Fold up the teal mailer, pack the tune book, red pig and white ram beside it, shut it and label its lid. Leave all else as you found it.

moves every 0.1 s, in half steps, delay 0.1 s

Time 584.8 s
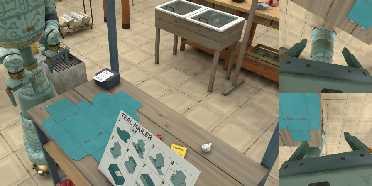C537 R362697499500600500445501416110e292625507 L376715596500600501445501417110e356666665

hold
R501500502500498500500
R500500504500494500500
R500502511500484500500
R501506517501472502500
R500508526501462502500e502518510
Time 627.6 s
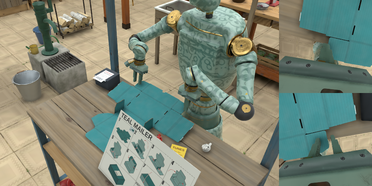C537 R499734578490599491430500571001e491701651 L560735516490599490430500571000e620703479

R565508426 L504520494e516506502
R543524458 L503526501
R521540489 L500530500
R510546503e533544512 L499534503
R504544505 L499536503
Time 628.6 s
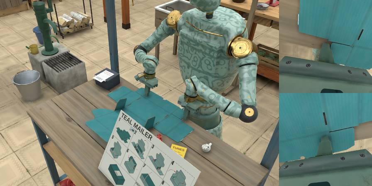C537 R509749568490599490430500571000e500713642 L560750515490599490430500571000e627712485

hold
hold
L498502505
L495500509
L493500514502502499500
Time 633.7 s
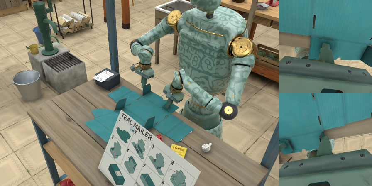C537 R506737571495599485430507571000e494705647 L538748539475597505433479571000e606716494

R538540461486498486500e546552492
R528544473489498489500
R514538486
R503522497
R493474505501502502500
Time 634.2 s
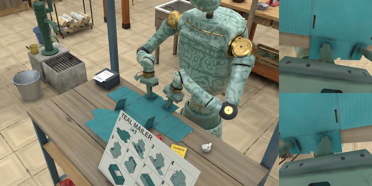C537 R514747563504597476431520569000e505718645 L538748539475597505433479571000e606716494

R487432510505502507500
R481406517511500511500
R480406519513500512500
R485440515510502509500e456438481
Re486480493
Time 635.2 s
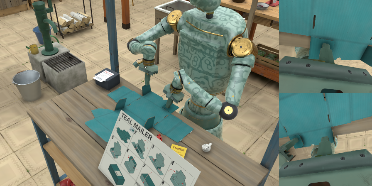C537 R510727567496599484430508571000e490700639 L538748539475597505433479571000e606716494

hold
R499498498
hold
hold
hold
R494502481500472500540
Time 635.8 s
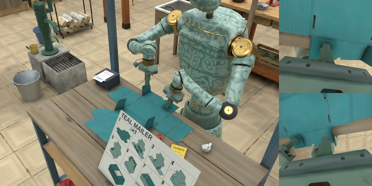C537 R510727567496599484430508571000e489700639 L538748539475597505433479571000e606716494

R489502463500444500540
R487502458500436500540e520524464
R487502458498436501540e515518463
R490500459496436502539e508508467
R489500457495436504500
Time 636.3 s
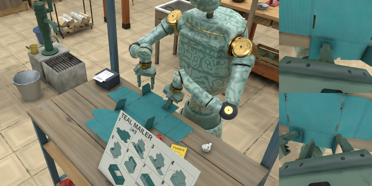C537 R507727557504599484404508527093e493704630 L538748539475597505433479571000e606716494

R489500457493436503500e512506465
R488500460493436503500e510502468
R488500460493436503500
R489502457490436502500
R491508456490436502500e516506461
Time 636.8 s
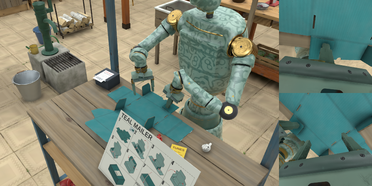C537 R504727546511598482404506472094e495705621 L538748539475597505433479571000e606716494

R493518455491440504500e521510461
R504548457491456504500e544532465
R515580463494474502500e561550475
R515584479496488502500e557548487
R509572490e543538500 L500504500499500498500
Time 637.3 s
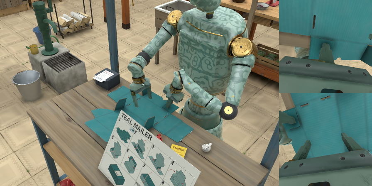C537 R505738535518597482428501431094e505711611 L538748539475597505433479571000e606716494

R503552497e528524504 L504470494497500497500
R500530500e515512505 L511430489493500494500
R501514502 L518406482489498489500
L521408476488498486500
L513442484492500490500
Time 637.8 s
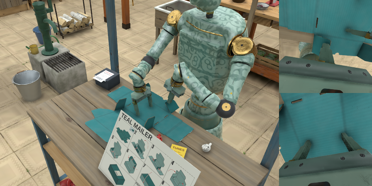C537 R505748533518596481429500430094e511716611 L540732536481598499431487572000e595699485

L506478493496500495500
hold
hold
hold
hold
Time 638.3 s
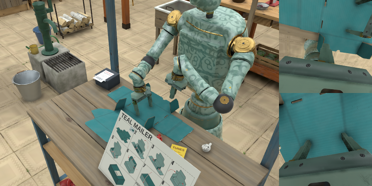C537 R505748533518597481429500430094e511716611 L542727535484599496431491572000e594695483

L497500499
hold
L499500498
hold
hold
hold
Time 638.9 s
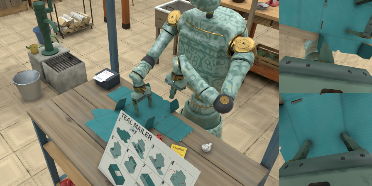C537 R505748533518597481429500430094e511716611 L542727535484599496431491572000e594695483

L502496499496526500540
L506492500488550498540e497502503
L511492500486558497540
L511492500485558495540e493484494
L508492499485558495536e493480492
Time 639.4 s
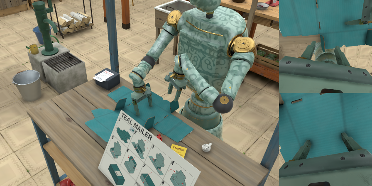C537 R505748533518597481429500430094e511716611 L544725535484598493466501594080e593694483

L508492499487558495500e493486494
L511492500487558495500e493480492
L511492500487558495500
L508492499486558493500e493480494
L508492499486558493500e491478495
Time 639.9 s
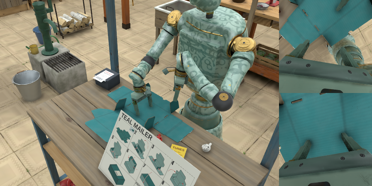C537 R505748533518597481429500430094e511716611 L546723535485598489522514596094e591689481

L509492501488558492500e494482496
L511496500488556492500e494482496
L508518499488550492500e503506501
L506546500491542493500e514532507
L504570500494526496500e527556513
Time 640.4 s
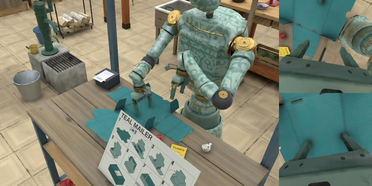C537 R505748533518597481429500430094e511716611 L549727535485598486567520572094e592690481

L502582499e538572519
L500554500
hold
hold
hold
R503516501 L486502493
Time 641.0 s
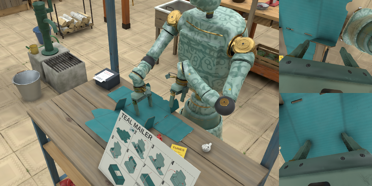C537 R505748533518597481429500430094e511716611 L549738535486598485570521569094e597699484

L473500487
R503518501 L475490486
L481480484
L478470479
L473462470
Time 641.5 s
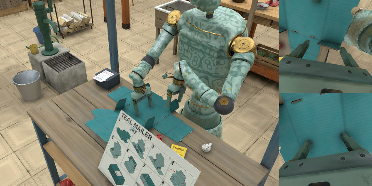C537 R505748533518597481429500430094e511716611 L544735532486598486570520569095e594696483

L466466464
L462474459e496488495
L459482458e497498499
L458490455e498502501
L456500455
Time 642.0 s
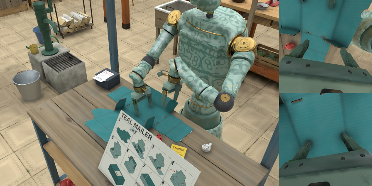C537 R505748533518597481428500430094e511716611 L535727523487598487570519569095e593691482

L460506465498498505500
L478500515500500515500
R503514501 L499490572500502526500
R501502502 L509492602501502530500e486532529
R493488505500498500500 L513502605506502530500e488544539
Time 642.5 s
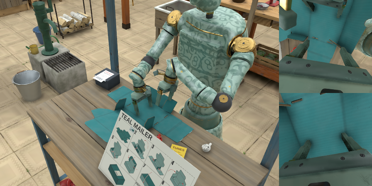C537 R505748533518597481428500430094e511716611 L530725529474596488568526569094e590696486

R472486527 L512522597507502527500e496558547
R456494546 L510542582505502522500e510570552
R464510539 L503570550502502514500e535570544
R483520518 L497586514
R495516504 L490560487502500499500
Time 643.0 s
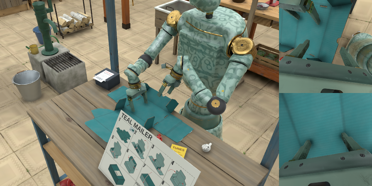C537 R498748540518596481429500429094e508717617 L532737549456590492563537569094e595712497

R499512503 L482520477505500496500
L477494475509502490500
L478480477514504486500
L474474474517504482500
L471476471518502482500
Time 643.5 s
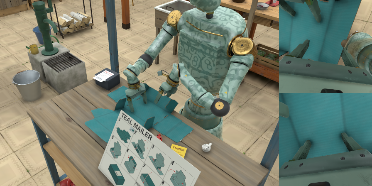C537 R498748540518596481429500430094e508716617 L528740545462593499566528570094e595709494

L470482469517502482500
L470488469515502483500
L471492471514502486500
L475496476513502488500
L484498483
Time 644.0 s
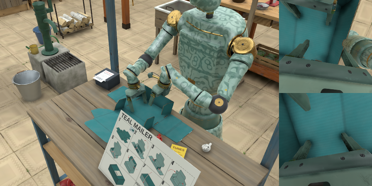C537 R498748540518596481429500430094e508716617 L520735537479596516571503571094e589702491

L494500492501500497500
hold
hold
L510502509500502500460
L521502519500502500460
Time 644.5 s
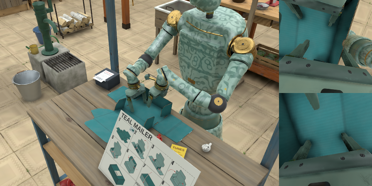C537 R498748540518596481429500430094e508716617 L519735536482597518571500570094e589701491

L527502524500502500460
L526502522499502498460e508510503
L520502518499500498460e506508504
L512500513
hold
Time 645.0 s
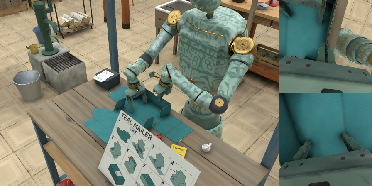C537 R497748541518596481429500430093e508716617 L525736542482597518572500569002e591703491

R501504502 L503500503
R501470502
R501428502500502500500
R501404502
R494406500502502504500e453446491
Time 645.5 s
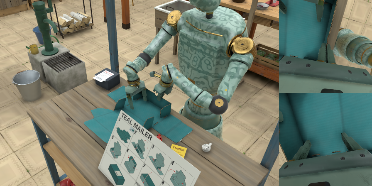C537 R497738541518597481428500430094e501710617 L526735542482597518572501569002e591703491

R467428494501502513500
R441454488502502521500e470456484
R423478486502502527500e477464486
R416490485501502530500
R416494485501504530500
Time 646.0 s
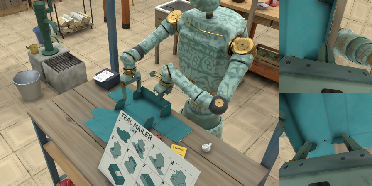C537 R486725539503598482428490431094e494700614 L526736542482597518572500569002e591703490

R423502486501504530500
R451524490499502520500
R479546496499500509500
R493558499
R500556500499500503500
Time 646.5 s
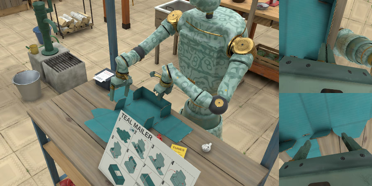C537 R469730535484597483430476433094e496701611 L526735542482597518572500569002e591703490

R498558505
hold
R491504495500500500500 L494502496501500497500
hold
hold
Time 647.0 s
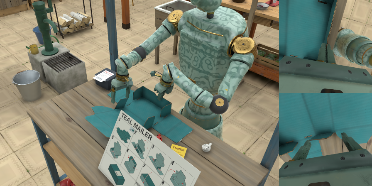C537 R470730535489598485429482432094e496700609 L525736542481597517572502569002e591703490

L503498503500500500500
hold
hold
hold
hold
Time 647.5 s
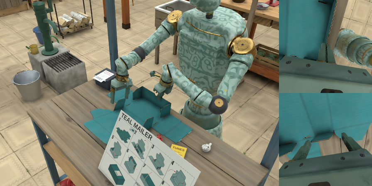C537 R470731534486598483430478432094e497701610 L525735542481597517572502569002e591703491

hold
R502520504499500507500
R503538507498500512500
R506536510
R511524511
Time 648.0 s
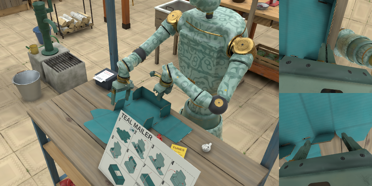C537 R471736536481597482431474433094e498705613 L525735542481597517572502569002e591703491

R517504515503500497500
R521486519508500493500
R524474522513502488500
R528468525517502482500 L500500500
R531468528518500480500e473460498
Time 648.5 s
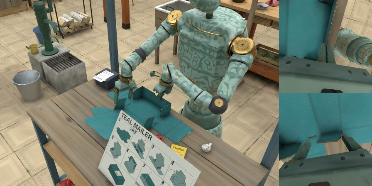C537 R476734540487599489429483432094e496703614 L525735542481597517572502569002e591703491

R532474530517498482500e465450510
R533484532511500489500e467460524
R533494532e474476532
R522502521e486488523
Re496496506
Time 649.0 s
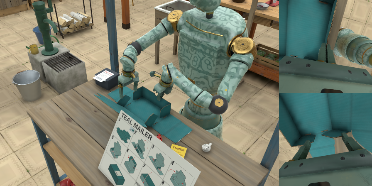C537 R484729548497600498428496431094e489694619 L525735542481597518573501569002e591703491

hold
R503504501
R503504503503500497468
R500506504501502497500
R501508508501504497500
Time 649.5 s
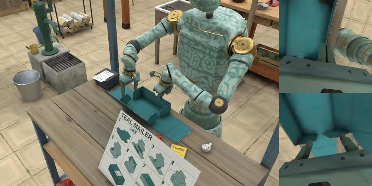C537 R484729549497600498428496431063e489694620 L525735542481597518573501569002e591703491

R515510520
R529512529
R531514528
R524512521
R515514511
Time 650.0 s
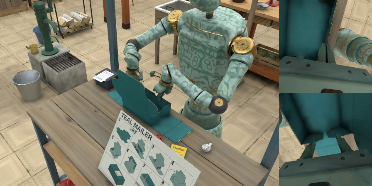C537 R489730555497600498427497432063e488695625 L525735542481597518572501569002e591703491

R507514506
R506516504
hold
hold
R503518503 L497498499500496500513
R503522503 L499492498
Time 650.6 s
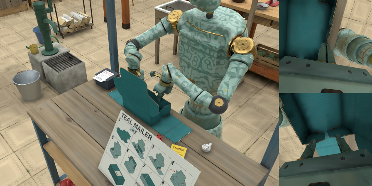C537 R490731555497600499427497432061e488695626 L526735542481597518573502569002e591703491

R503522503 L501464497500496500500
L504436490499492498500
L517444467500476496500
L530470440499460492500
L537492427501450491500e547476457
